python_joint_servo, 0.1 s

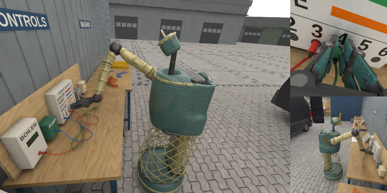R joints 126 10 24 112 14 55 149, 880 -81 82, 93 5 -37, 6 -100 1, 14. Torso joints 602. Base. Camera 322 959 753, -7 -88 -47, -100 5 6
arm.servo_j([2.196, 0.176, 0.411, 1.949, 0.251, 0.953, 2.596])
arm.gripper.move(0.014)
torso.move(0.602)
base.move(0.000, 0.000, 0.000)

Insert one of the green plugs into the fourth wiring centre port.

arm.servo_j([2.194, 0.180, 0.411, 1.951, 0.244, 0.955, 2.598])
arm.gripper.move(0.000)
